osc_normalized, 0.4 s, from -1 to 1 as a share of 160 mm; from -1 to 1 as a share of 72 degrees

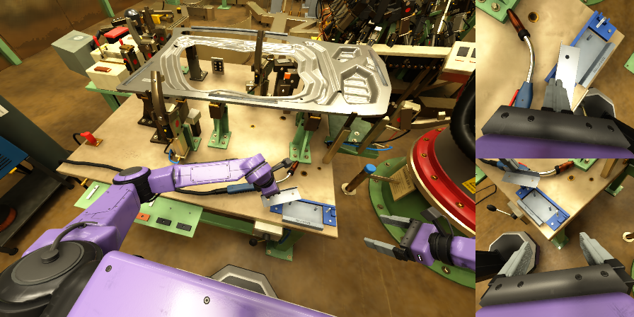R 376 -356 135, 37 53 -76, 82 -57 0, 94. L 465 -43 86, 23 -40 -89, -89 -45 -3, 1. Base. Head 14 53. Camera 122 18 706, 58 15 -80, 24 -97 0

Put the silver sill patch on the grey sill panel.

[0.000, 0.000, 0.000, 0.000, 0.000, 0.000, -1.00, 0.069, -0.420, -0.042, 0.000, 0.002, -0.265, 1.00, 0.000, 0.000, 0.000, 0.000, 0.000]
